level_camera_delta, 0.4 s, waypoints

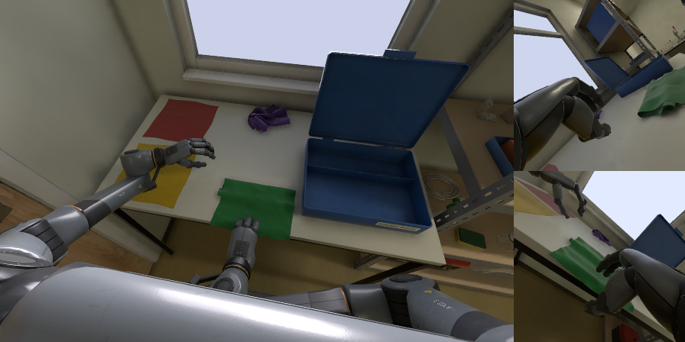R -41 652 198, 7 93 35, 19 -36 91, 65, tips 17 8 124, 27 89 125, 6 90 124, -16 90 121. L -174 610 459, 68 69 23, -65 72 -23, 36, tips 17 -20 124, 26 -73 125, 6 -73 125, -15 -73 121. Base. Head 10 56. Camera 1477, 0 83 56, 100 0 0

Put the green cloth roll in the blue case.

R514467516496499501476t500509500i499485500m500485500r501485500 L503493489493476517501t500500500i500500500m500500500r500500500 B500500500
